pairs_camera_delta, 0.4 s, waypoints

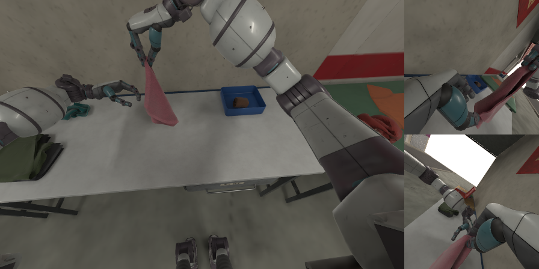R -196 -263 476, -29 54 79, -96 -21 -20, 0, tips 20 49 154, 31 63 155, 7 63 154. L -335 -168 649, 83 55 5, -45 73 -52, 38, tips 21 -29 153, 30 -87 155, 6 -87 154. Base. Head -6 54. Camera 1486, 0 -58 -81

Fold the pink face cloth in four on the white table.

R: position x=+0 y=+0 z=-1 rotation rx=+0.0 ry=+0.0 rz=+0.1 thumb thumb_x=+7 thumb_y=+40 thumb_z=-20 index index_x=-3 index_y=-26 index_z=-13 middle middle_x=+0 middle_y=-12 middle_z=-6 | L: position x=+29 y=+18 z=-2 rotation rx=-1.1 ry=+4.8 rz=+2.8 grip=+1 thumb thumb_x=-1 thumb_y=+0 thumb_z=+0 index index_x=+0 index_y=+0 index_z=+0 middle middle_x=+0 middle_y=+0 middle_z=+0 | base forward=+0 left=+0 turn_left=+0.0 | head pan=+0.1 tilt=-0.1
